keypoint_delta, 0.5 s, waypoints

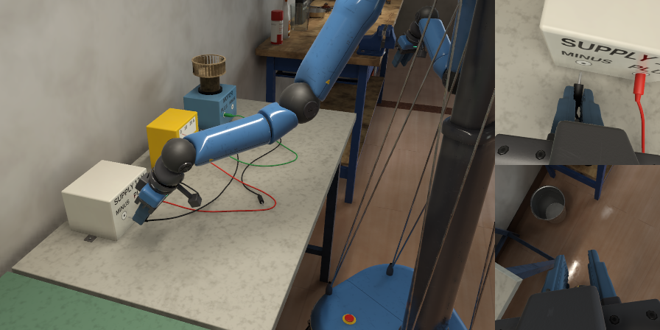R 585 559 1781, -16 87 47, 95 0 32, 28. L -266 672 936, -50 85 18, 33 0 94, 11. Base. Camera 733, -1 49 87, 100 1 0

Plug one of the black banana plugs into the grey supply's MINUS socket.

R500500500 L476500510494498490501498511 B500500500
